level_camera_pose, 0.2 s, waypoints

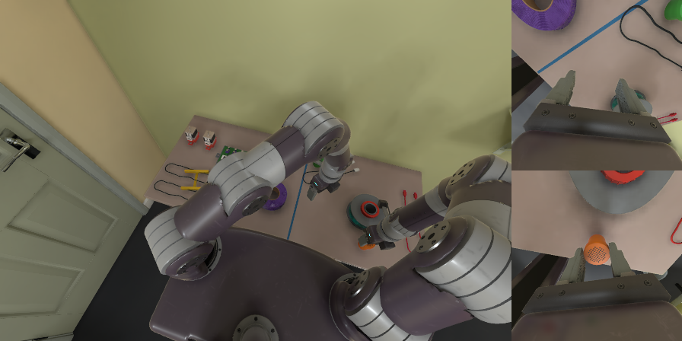R 402 816 185, -1 100 0, 100 1 9, 45. L 237 765 357, 0 100 -1, 85 0 52, 75. Base. Camera 895, 0 86 50, 100 0 0
R600704296499600500600501509045 L559691339500600499585500552075 B500500500

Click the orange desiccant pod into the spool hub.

R601694298499600499600501509033
